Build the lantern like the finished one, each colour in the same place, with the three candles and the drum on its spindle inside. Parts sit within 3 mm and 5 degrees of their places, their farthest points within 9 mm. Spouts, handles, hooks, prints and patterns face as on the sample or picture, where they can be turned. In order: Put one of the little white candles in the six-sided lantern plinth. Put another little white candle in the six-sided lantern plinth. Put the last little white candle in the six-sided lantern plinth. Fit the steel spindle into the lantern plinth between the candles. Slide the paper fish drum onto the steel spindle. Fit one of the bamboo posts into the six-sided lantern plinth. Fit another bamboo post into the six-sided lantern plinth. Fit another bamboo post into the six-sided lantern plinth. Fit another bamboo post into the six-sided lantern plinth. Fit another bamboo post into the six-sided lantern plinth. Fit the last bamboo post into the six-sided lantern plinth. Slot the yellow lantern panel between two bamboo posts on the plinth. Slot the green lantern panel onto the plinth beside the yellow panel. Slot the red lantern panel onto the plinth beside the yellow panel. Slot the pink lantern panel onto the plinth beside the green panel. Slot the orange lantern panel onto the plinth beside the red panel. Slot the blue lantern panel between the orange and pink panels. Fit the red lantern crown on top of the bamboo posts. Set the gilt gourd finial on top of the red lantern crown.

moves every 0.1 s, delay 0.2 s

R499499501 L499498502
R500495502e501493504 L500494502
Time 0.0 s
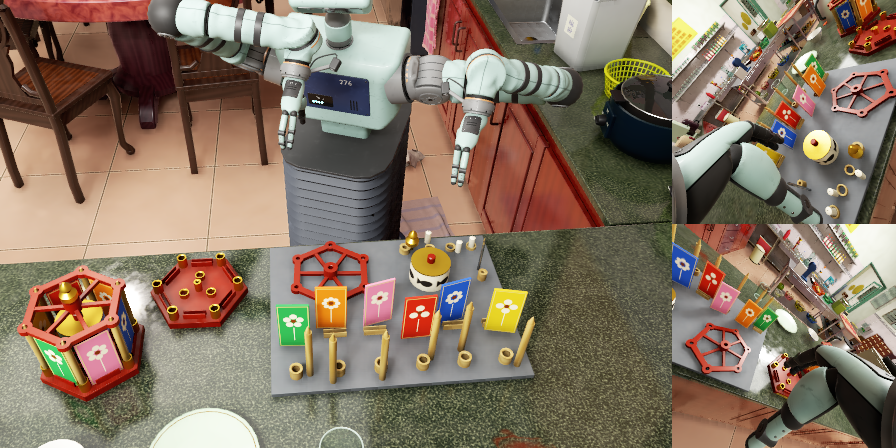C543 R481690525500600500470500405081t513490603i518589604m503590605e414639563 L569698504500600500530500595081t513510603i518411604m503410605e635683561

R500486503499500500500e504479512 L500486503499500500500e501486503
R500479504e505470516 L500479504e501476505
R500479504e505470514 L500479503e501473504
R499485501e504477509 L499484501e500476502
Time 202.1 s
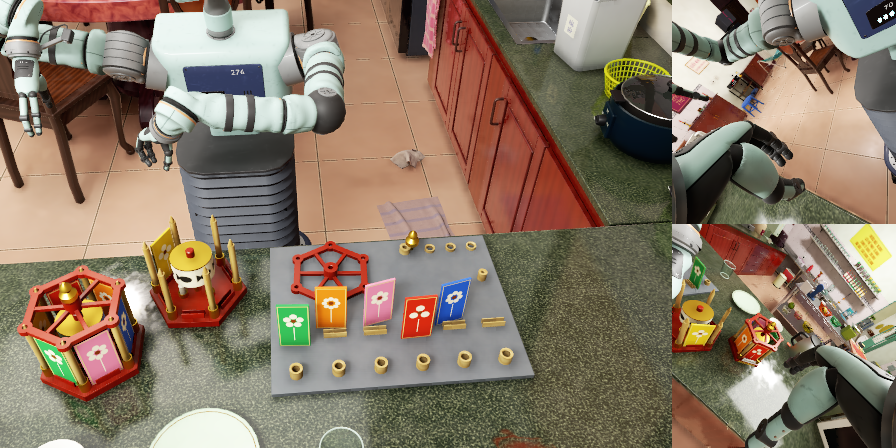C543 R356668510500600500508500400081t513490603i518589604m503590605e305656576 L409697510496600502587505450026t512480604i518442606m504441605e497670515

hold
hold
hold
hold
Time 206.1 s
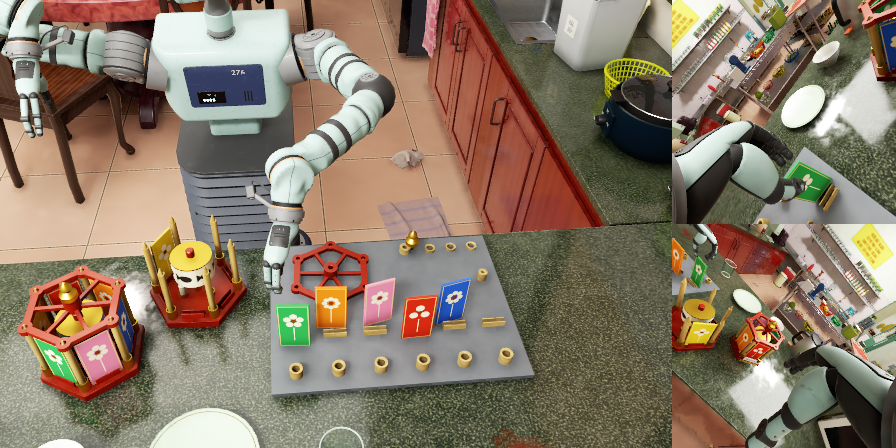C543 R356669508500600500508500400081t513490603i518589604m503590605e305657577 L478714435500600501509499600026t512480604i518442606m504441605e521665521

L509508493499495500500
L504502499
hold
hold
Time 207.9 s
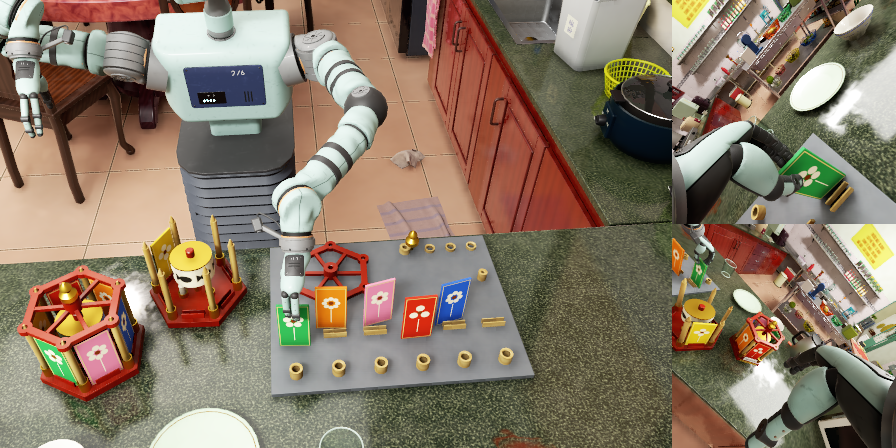C543 R356669508500600500508500400081t513490603i518589604m503590605e305657577 L482724431500600500499500600017t513475604i518447605m504444605e519670519

Lt500495499i500503499m500503499
hold
Lt500495499i500503499m500503499
Lt500496499i500503499m500503499
Lt500496499
Lt500496499i500503499m500503499
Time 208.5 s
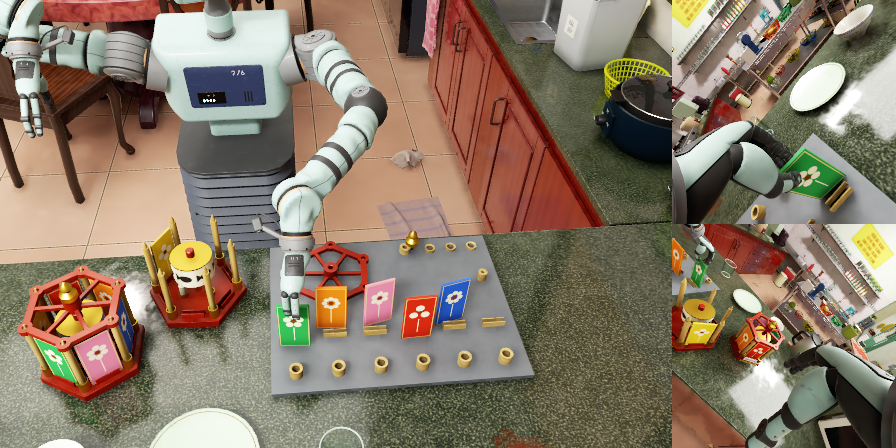C543 R356669508500600500508500400081t513490603i518589604m503590605e305657577 L482724431500600500499500600009t513471603i518450604m504447604e519670519

Li500503499m500503499
Lt501497500
Li500503499m500503499
Lt500497499
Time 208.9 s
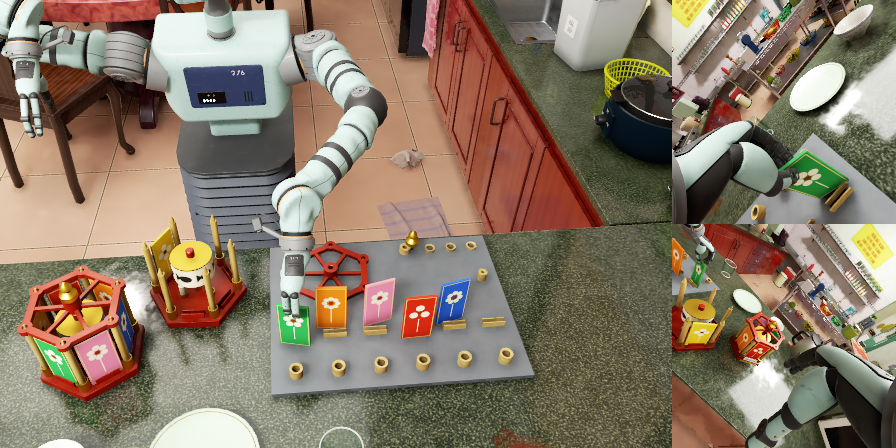C543 R356669508500600500508500400081t513490603i518589604m503590605e305657577 L482724431500600500499500600003t513468603i518453603m504450603e519670519

hold
Lm500503499
L500497501
L500488501m500502499
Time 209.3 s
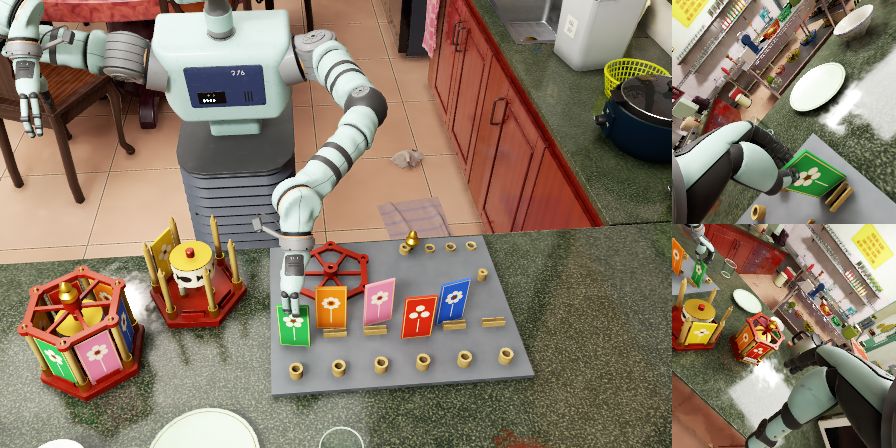C543 R356669508500600500508500400081t513490603i518589604m503590605e305657577 L482724431500600500499500600002t513468603i518453603m504452603e519670519

L500476502
L499464503
L497455503500501500500
L491451505500503500500e491478501
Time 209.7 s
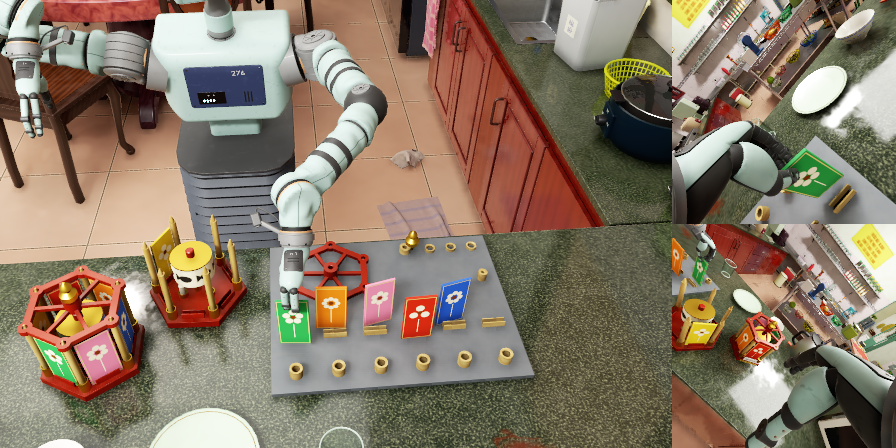C543 R356669508500600500508500400081t513490603i518589604m503590605e305657577 L481715431500600500499500600002t513468603i518453603m504453602e519666520

L485452507500505500500e489479501
L477456509500507500500e486482500
L471461511500510500500e485485500
L465467514500512500500e484488499
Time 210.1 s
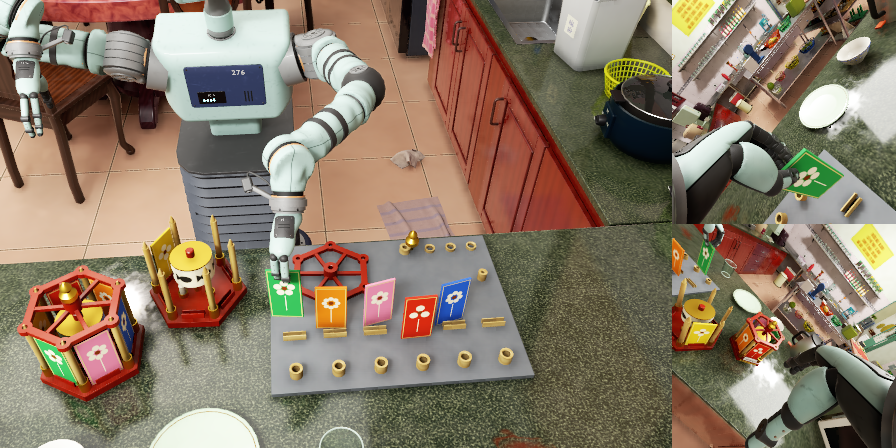C543 R356669508500600500508500400081t513490603i518589604m503590605e305656577 L474695434500600500507500600002t513468603i518453603m504453602e515656521

L461473515500514500500e482491498
L459480516500516500500e481494497
L458485516500518501500
L460489515500518501500
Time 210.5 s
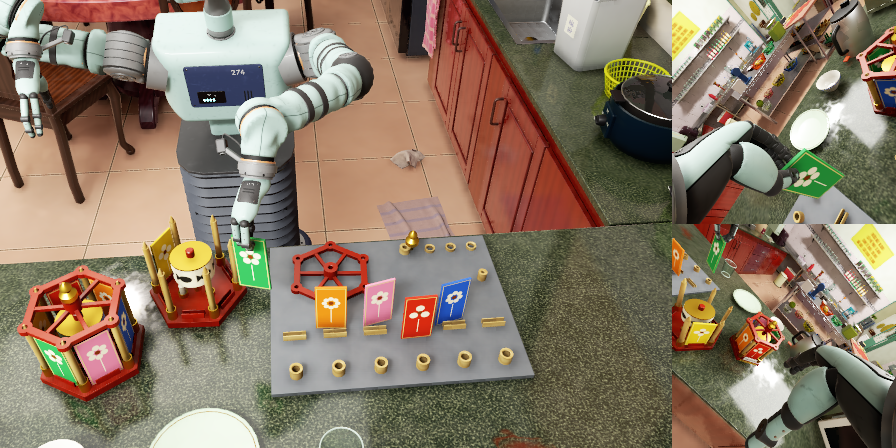C543 R356669508500600500508500400081t513490603i518589604m503590605e305657577 L460684439500600500525500597002t513468603i518453603m504453602e508651521

L460491516500517501500
L459492516500517500500
L459493516500518500500
L457494516500518501500
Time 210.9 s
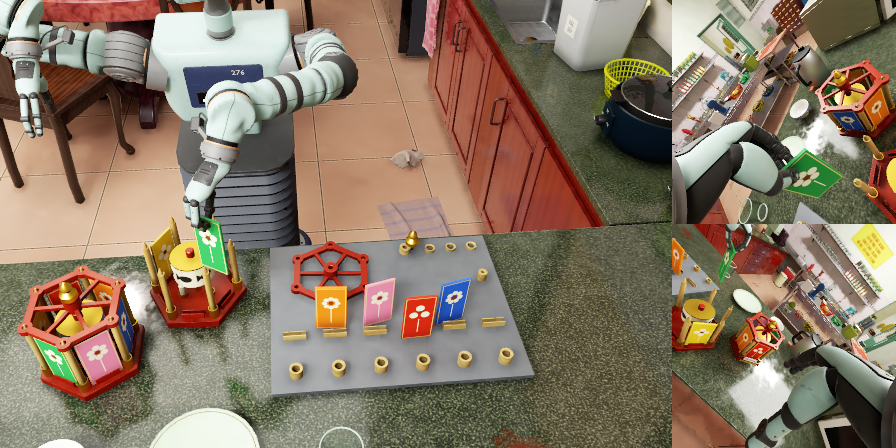C543 R356669508500600500508500400081t513490603i518589604m503590605e305656577 L438679446500600500553500585002t513468603i518453603m504453602e499652519

L456496517500517501500
L457499517500515501500
L461502515499513500500
L473507512499509500500
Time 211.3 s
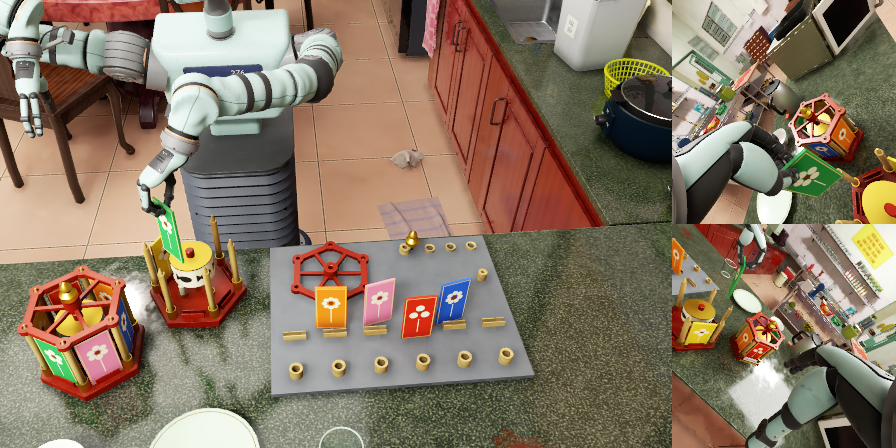C543 R356669508500600500508500400081t513490603i518589604m503590605e305656577 L421678452500600500571500570002t513468603i518453603m504453602e486653519

L485510508500505501500
L494507504
hold
hold
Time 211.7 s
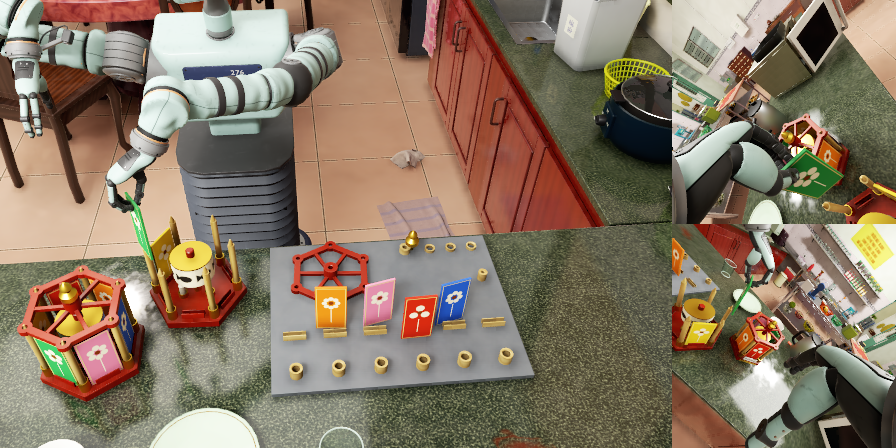C543 R356669508500600500508500400081t513490603i518589604m503590605e305656577 L410682456499600500579500561002t513468603i518453603m504453602e480656519

hold
hold
hold
L502498502
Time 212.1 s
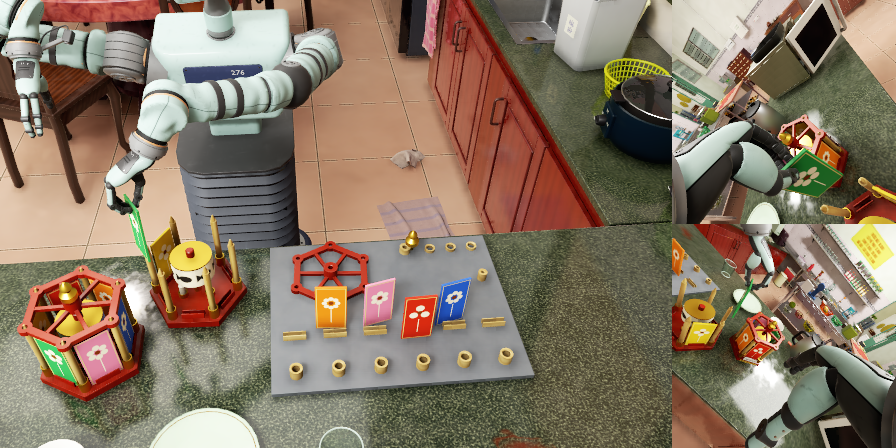C543 R356669508500600500508500400081t513490603i518589604m503590605e305656577 L410682456499600500579501561002t513468603i518453603m504453602e480656519

L503498502
hold
hold
hold
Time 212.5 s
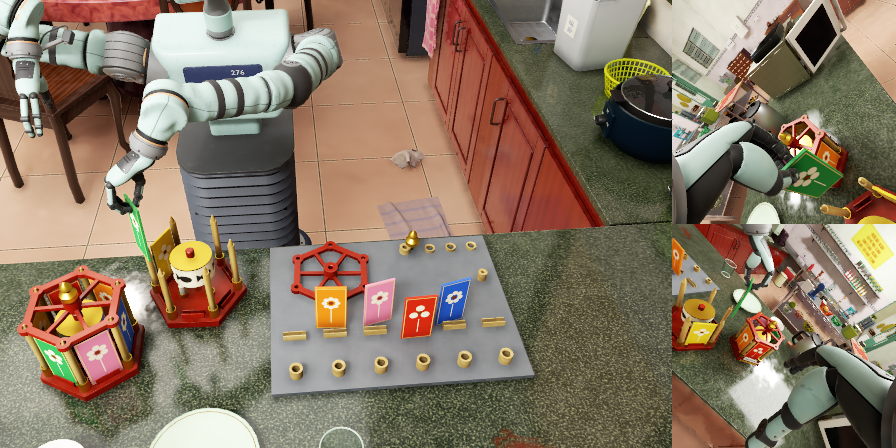C543 R356669508500600500508500400081t513490603i518589604m503590605e305656577 L410682456499600500579501561002t513468603i518453603m504453602e481656519

L501503502502502499500
L500509502503504499500
L501518502503504500500
L503525502e505512496
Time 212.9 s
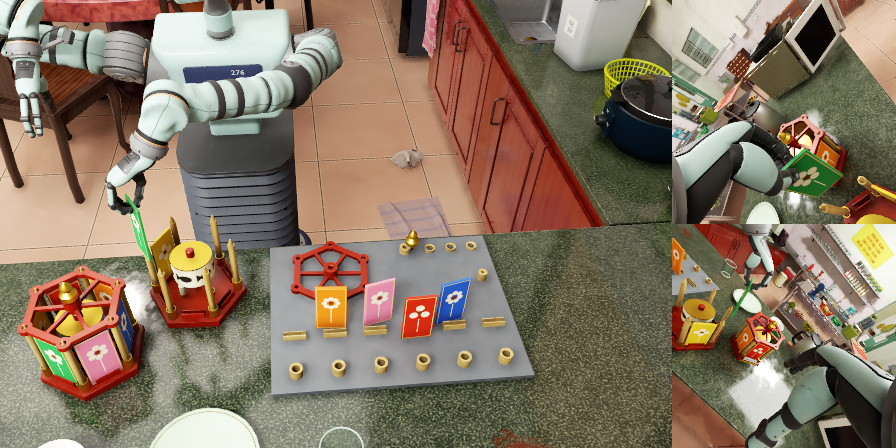C543 R356669508500600500508500400081t513490603i518589604m503590605e305656577 L410684456500600503581498559002t513468603i518453603m504453602e479657519

L504529503500501500500
L504530504
L503530504
L503529503
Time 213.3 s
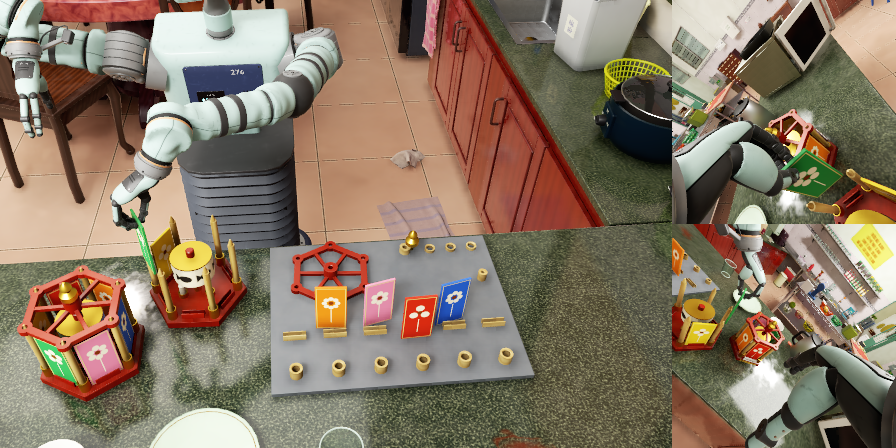C543 R356669508500600500508500400081t513490603i518589604m503590605e305656577 L411695457500600504582498557002t513468603i518453603m504453602e484664517

L503530502
L503529502
L503523503
L502515503
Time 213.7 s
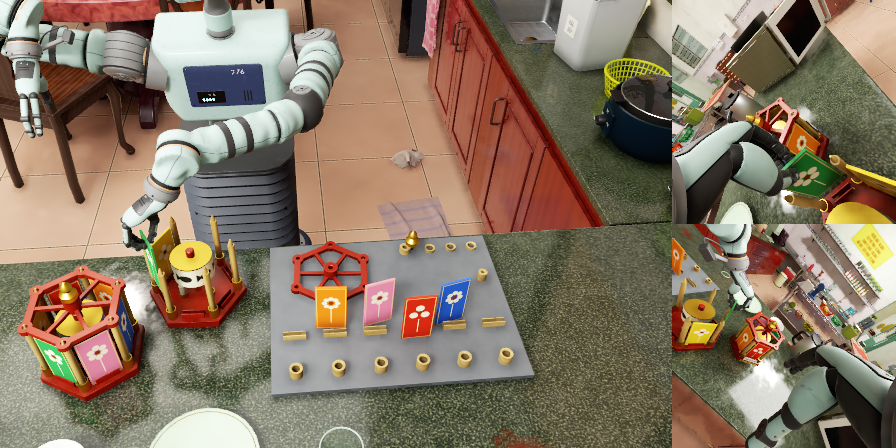C543 R356669508500600500508500400081t513490603i518589604m503590605e305656577 L411711457501600504582497557002t513468603i518453603m504453602e487671516

L501507502
hold
hold
hold
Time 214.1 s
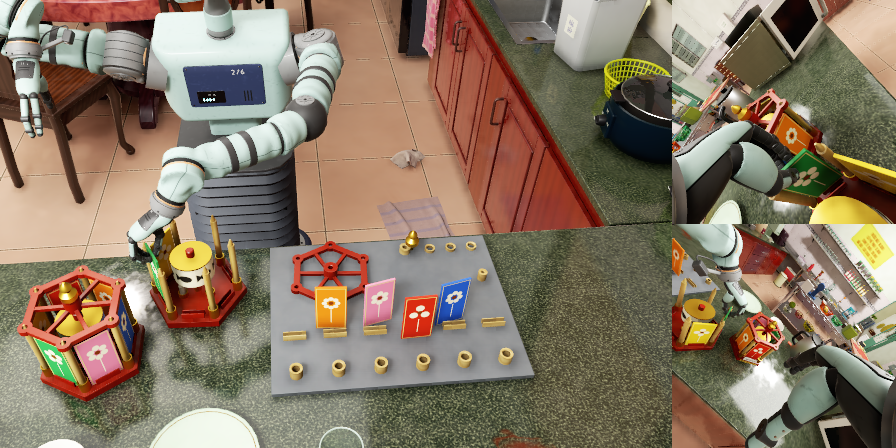C543 R356669508500600500508500400081t513490603i518589604m503590605e305656577 L412716458500600504582498557002t513468603i518453603m504453602e488674515

hold
L501499501500500499500
L501501501
L501503501
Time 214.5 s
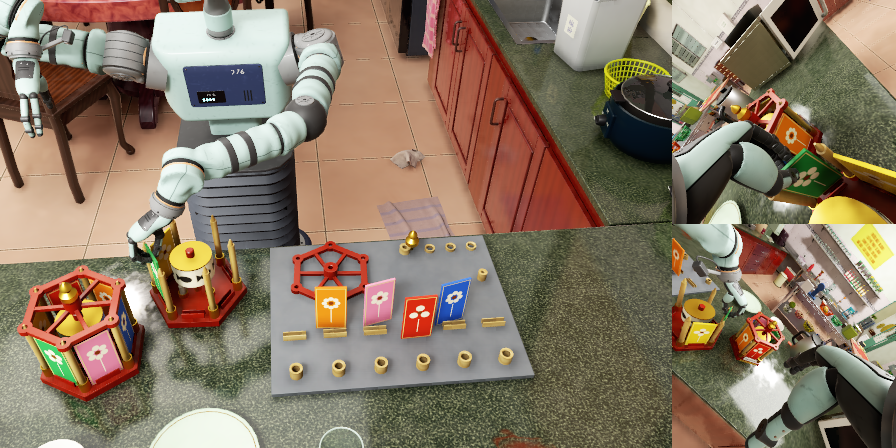C543 R356669508500600500508500400081t513490603i518589604m503590605e305656577 L412716457501600504582497557002t513468603i518453603m504453602e487674515

L502507501
L502510502
L501511502e497505499
L501510502
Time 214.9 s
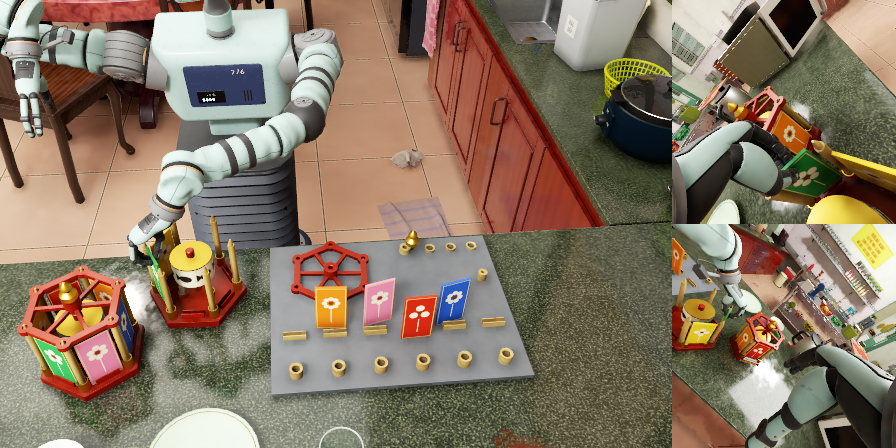C543 R356669508500600500508500400081t513490603i518589604m503590605e305656577 L412719457501600504582497557002t513468603i518453603m504453602e487676515

L501505501
L501500501
L501499502
hold
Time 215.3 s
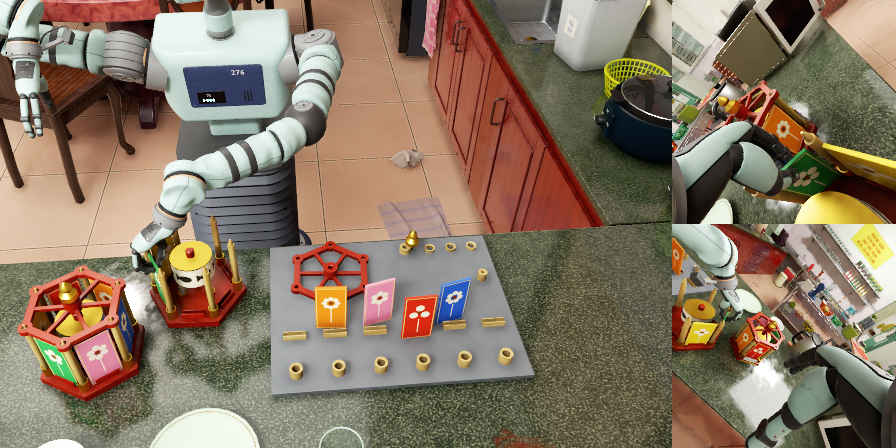C543 R356669508500600500508500400081t513490603i518589604m503590605e305656577 L412723457501600504582497557002t513468603i518453603m504453602e487677515

Lt500502500i500499500m500499500
hold
Lt501502500
Lt501502500i500499500m500499500
Lt500503500m500499500
Lt499504501i500499500m500499500
Lt498504501i500499500m500498501
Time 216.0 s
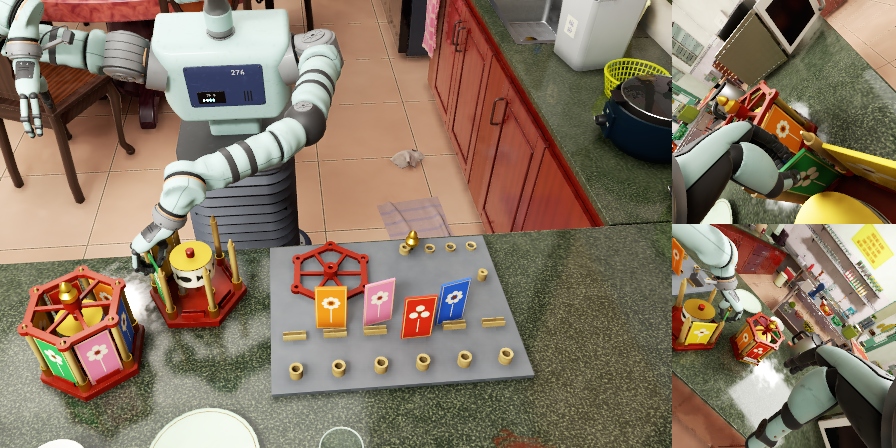C543 R356669508500600500508500400081t513490603i518589604m503590605e305656577 L412723457501600504582497557007t514471603i518452603m504451602e487677515

Lt499504500i500498500m500497501
Lt499504500i500497501
Lt499504500m500497501
Li500497501m500497501
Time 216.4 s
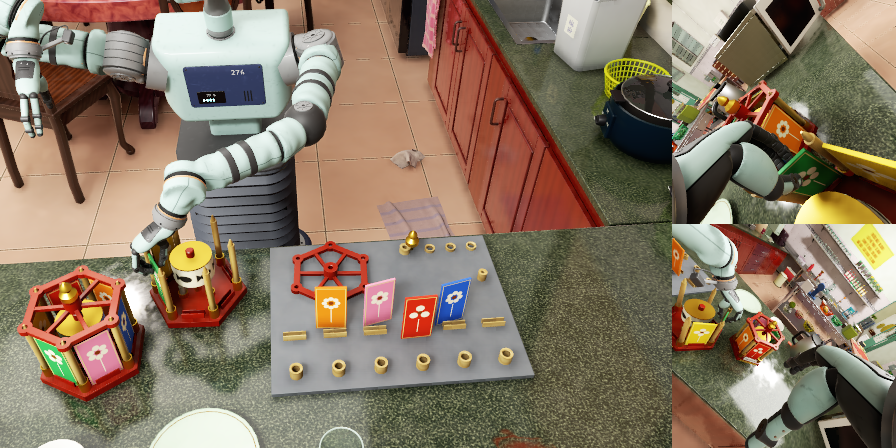C543 R356669508500600500508500400081t513490603i518589604m503590605e305656577 L412723457501600504582497557014t512476604i518450604m504449603e487677515

Li500497501
Lm500497501
L501497501t501502501i500494501m500495502
L501489501
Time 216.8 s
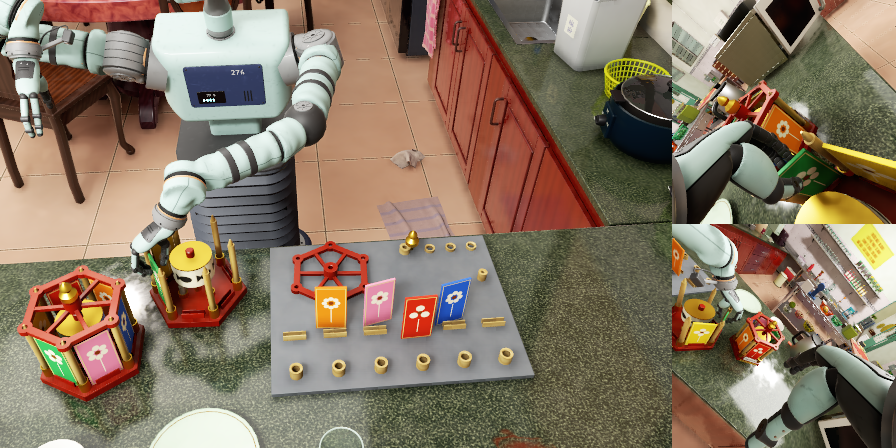C543 R356669508500600500508500400081t513490603i518589604m503590605e305656577 L412723457501600504582497557019t511478604i518447605m504446604e487677515

L502480502
L505474501m500499500
L511473500500499500500
L526476498500495500500
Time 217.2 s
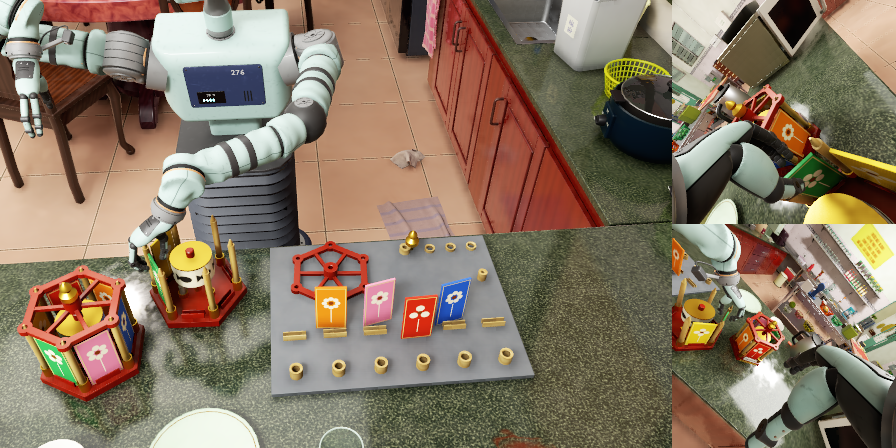C543 R356669508500600500508500400081t513490603i518589604m503590605e305656577 L413715457501600504582497557026t512480605i518442605m504441606e488673515

L540481495500492500500
L549487494500491500500e537490503
L552492493500490500500e537491505
L552495493500489500500
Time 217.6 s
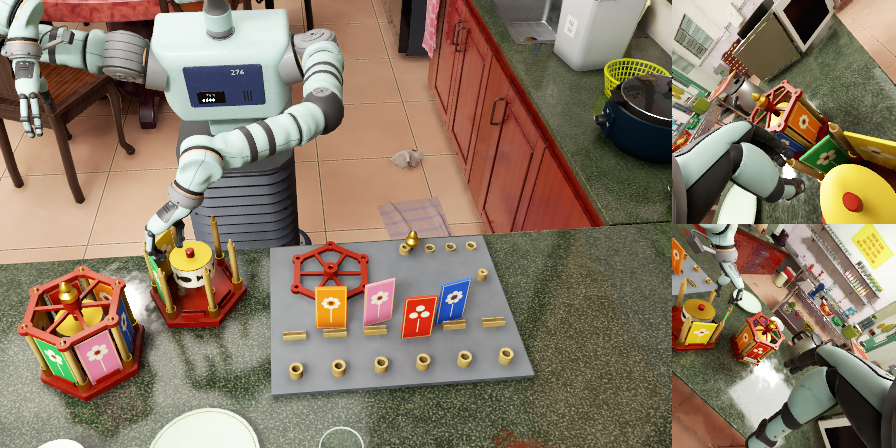C543 R356669508500600500508500400081t513490603i518589604m503590605e305656577 L428708455501600504576497565026t512480605i518442605m504441606e501668516

L552497494500488500500
L552498494500487499500
L552499493500487499500
L551500493500487500500
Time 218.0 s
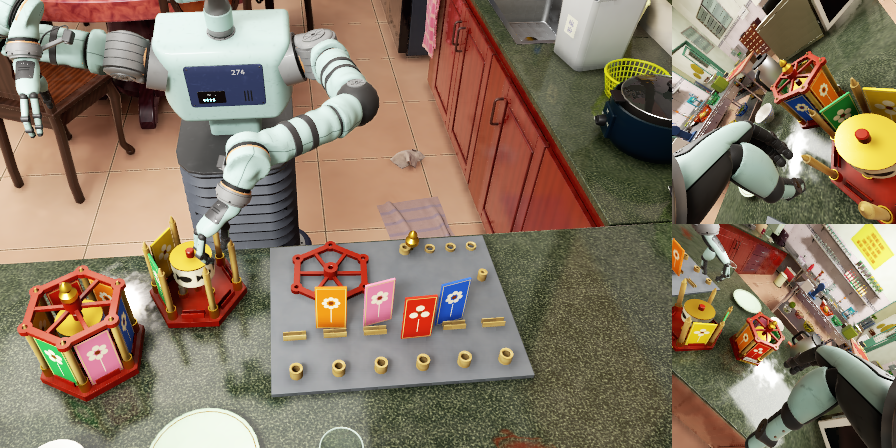C543 R356669508500600500508500400081t513490603i518589604m503590605e305656577 L454707450500600503561497580026t512480605i518442605m504441606e518666520

L552501494499486500500
L552501494499486499500
L552501493500486499500
L552501493500486500500e518498512
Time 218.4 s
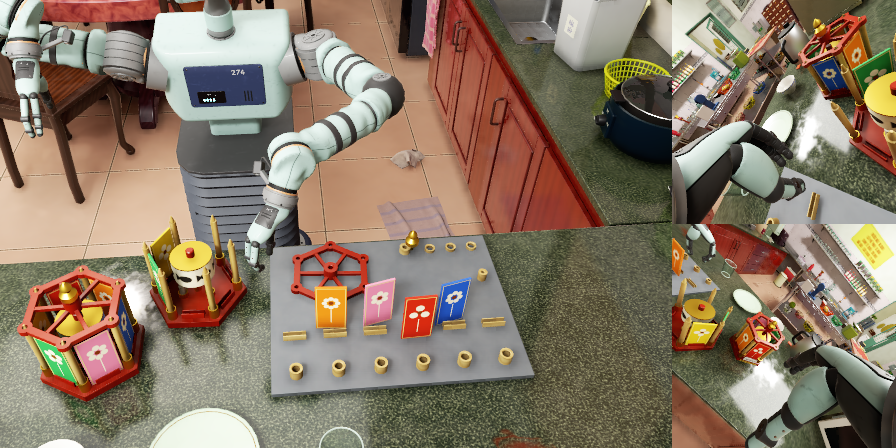C543 R357669508500600500508500400081t513490603i518589604m503590605e305656577 L474708447500600502545498589026t512480605i518442605m504441606e530666525

L551501493499486500500
L551501493499486499500
L552502494500487499500
L552503494500487500500
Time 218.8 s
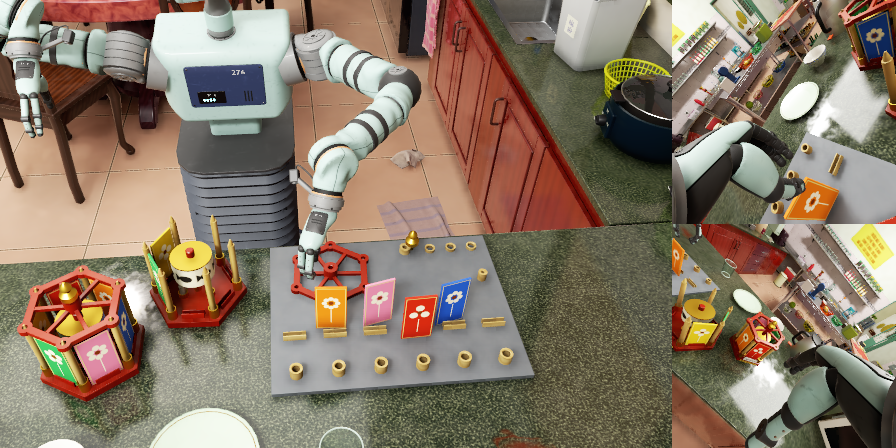C543 R357669508500600500508500400081t513490603i518589604m503590605e305656577 L500710443500600502522498598026t512480605i518442605m504441606e538665530

L551503493499487500500
L551503493499488499500
L551504493499488499500
L550507494499489499500e500505498
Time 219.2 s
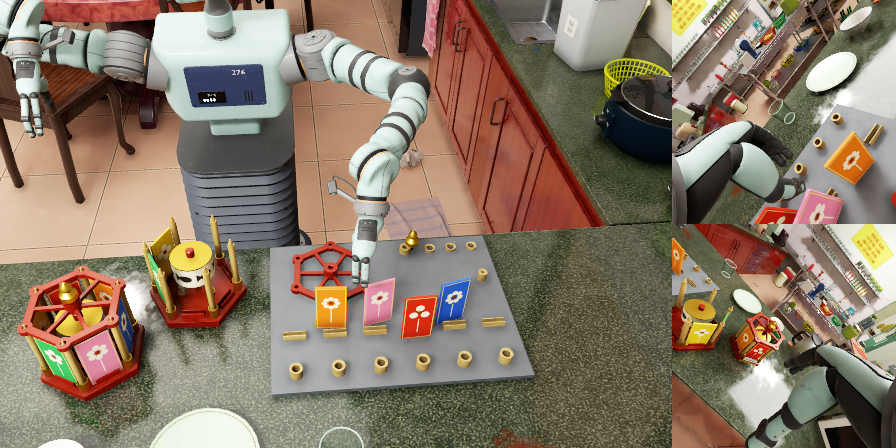C543 R357669508500600500508500400081t513490603i518589604m503590605e305656577 L520711439499600501505499600026t512480605i518442605m504441606e543667533

L547508494499491499500
L537510495499493500500
L526513497500495500500
L514508499500497499500
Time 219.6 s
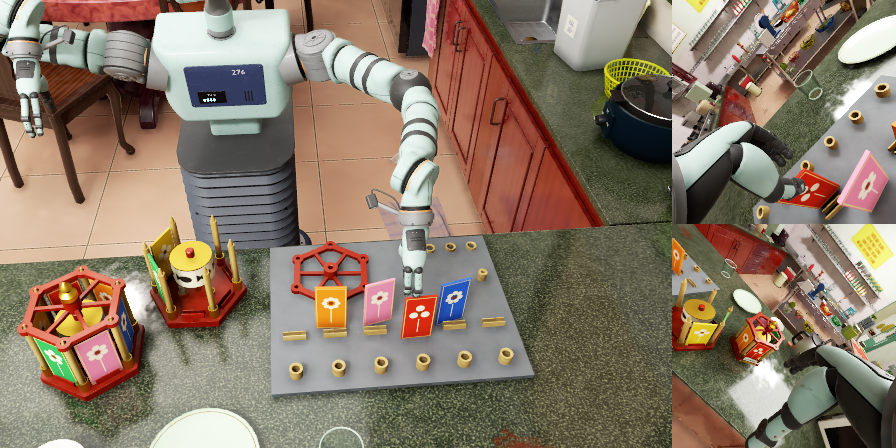C543 R357669508500600500508500400081t513490603i518589604m503590605e305656577 L542717436499600501490499599026t512480605i518442605m504441606e543671533

hold
L499498502
hold
L499499502t500496500i500503500m500503500
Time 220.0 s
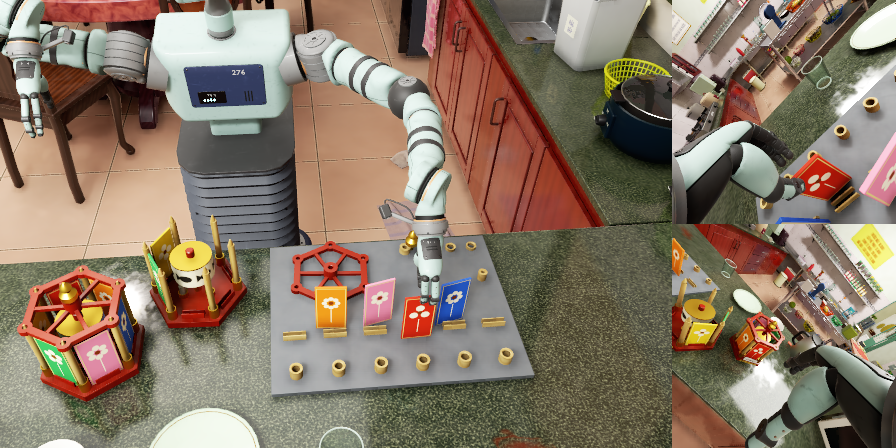C543 R357669508500600500508500400081t513490603i518589604m503590605e305656577 L544718436500600501488499599026t512480605i518442605m504441606e542672532

L499505502499500500500t501496499m500502499
L498511502t501494499i499503499
L498512502t500499500i500501500m500501500
L499510502t500497499i500502499m500501500
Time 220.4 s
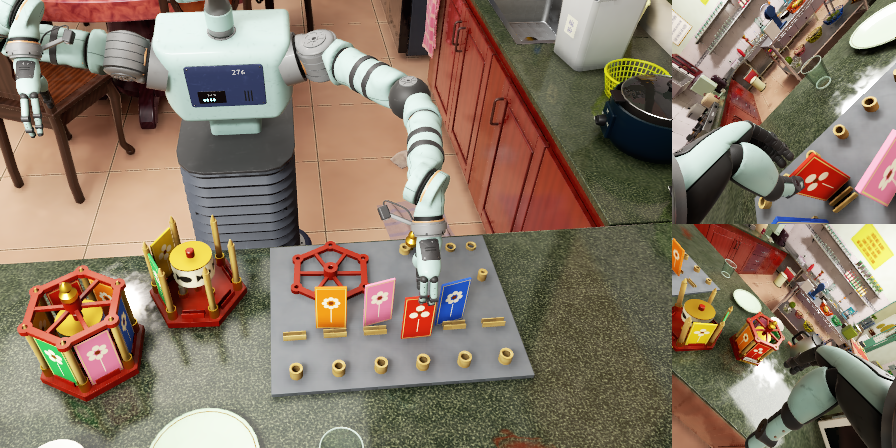C543 R357669508500600500508500400081t513490603i518589604m503590605e305656577 L543722436500600500488500599019t513475604i518445605m504444605e543673533

hold
L500500502t500501500i499500500m500499500
Lt500499500i500501500m500501500
Li500501500
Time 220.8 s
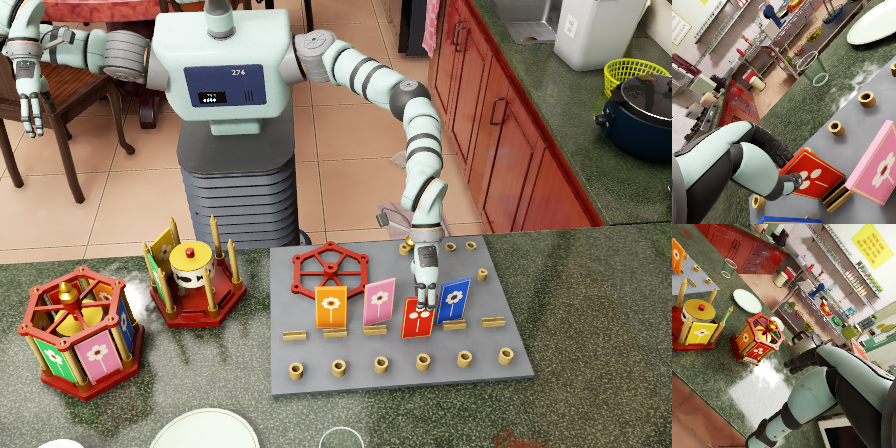C543 R357669508500600500508500400081t513490603i518589604m503590605e305656577 L543724436500600500488500599017t513474604i517446605m504444605e543675533

Lm500501500
Lt500502501i500499501m500501501
L499498501t500499500i500501500m500501500
L498498501t500502501i500499501
hold
Li500499500
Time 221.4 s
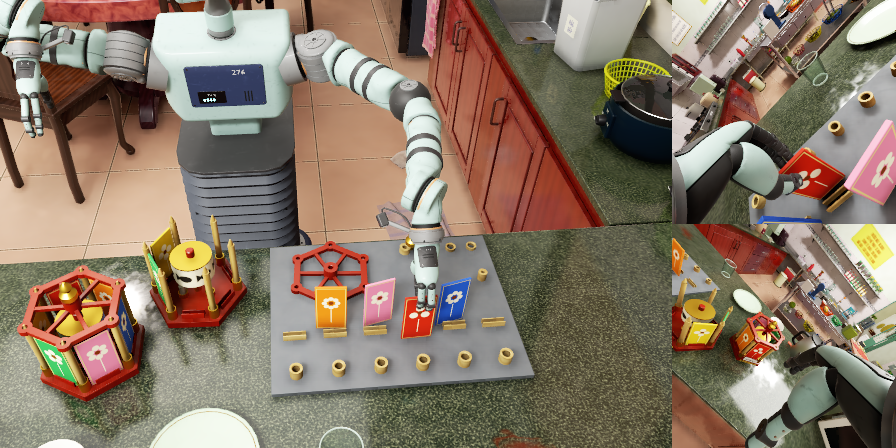C543 R357669508500600500508500400081t513490603i518589604m503590605e305656577 L543724436500600500488500599015t513474604i518447605m504446605e543675533

hold
hold
L501499502
L502499502
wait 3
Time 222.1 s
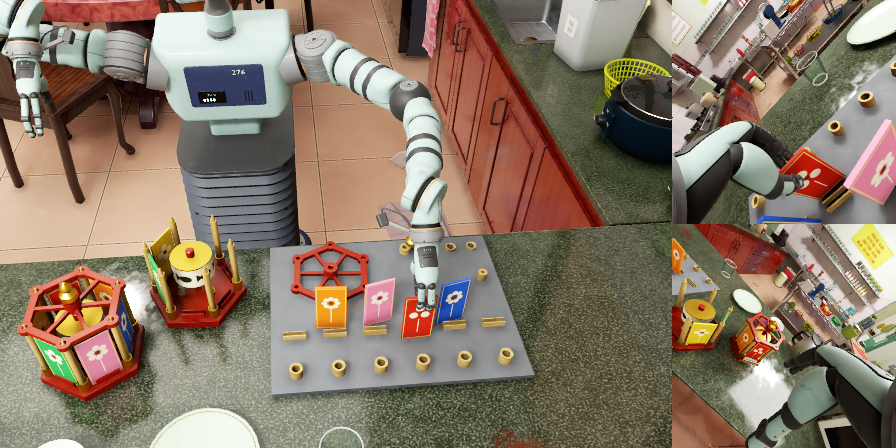C543 R357669508500600500508500400081t513490603i518589604m503590605e305656577 L543724436500600500488500599017t513476605i518446605m504446605e543675533

Lt500496499i500503499m500503499
Lt500495499
Lt500495499
Lt500495499i500503499m500503499
Lt500495499
Lt501495499i500503499m500503499
